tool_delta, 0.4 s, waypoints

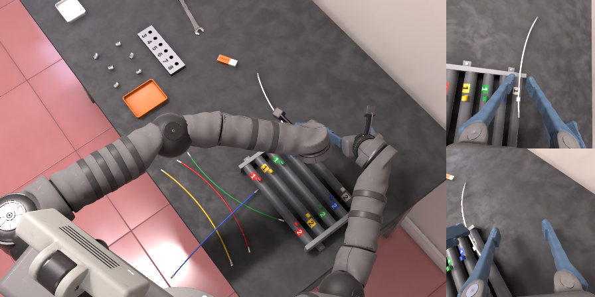R 263 1478 705, -11 76 64, 99 5 11, 98. L 111 1464 700, -10 85 52, 82 -22 53, 26. Camera 1539, -5 91 41, 100 6 0

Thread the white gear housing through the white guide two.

R500500500 L537459488491503530503
